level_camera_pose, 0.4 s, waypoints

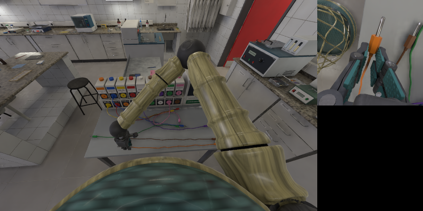R -208 704 275, -2 100 1, 1 -1 100, 16. Camera 776, 0 74 67, 100 0 0
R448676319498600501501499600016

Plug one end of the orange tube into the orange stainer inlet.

R444662330498600502529499596000
